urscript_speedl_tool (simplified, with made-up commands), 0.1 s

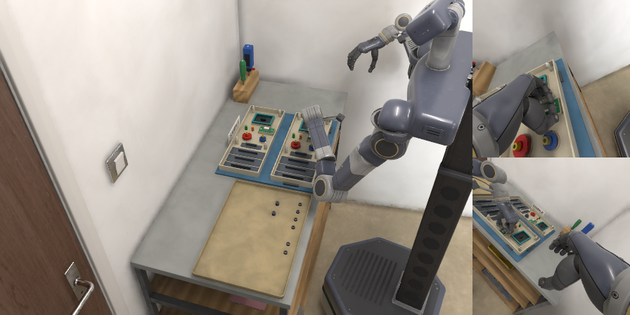R 475 996 1657, -21 97 -14, -98 -21 0, 66, tips 14 6 125, 21 87 126, 4 87 125, -12 88 122, -28 89 109. L 291 1197 1456, 13 99 2, -16 4 -99, 0, tips 18 -36 107, 20 -54 108, 6 -45 62, -10 -43 56, -22 -42 51. Base. Camera 1228, -3 66 75, 100 5 0

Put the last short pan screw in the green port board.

right: speedl(in_tool([0.000, 0.000, 0.000, 0.00, 0.00, 0.00]), a=5)
right: rq_move(79)
right: set_thumb([0.000, 0.000, 0.000])
right: set_index([0.000, 0.000, 0.000])
right: set_middle([0.000, 0.000, 0.000])
right: set_ring([0.000, 0.000, 0.000])
right: set_little([0.000, 0.000, 0.000])
left: speedl(in_tool([0.002, -0.002, 0.018, 0.00, 0.00, 0.00]), a=5)
left: rq_move(253)
left: set_thumb([0.000, 0.000, 0.000])
left: set_index([0.000, 0.000, 0.000])
left: set_middle([0.000, 0.000, 0.000])
left: set_ring([0.000, 0.000, 0.000])
left: set_little([0.000, 0.000, 0.000])
set_base([0.000, 0.000, 0.00])
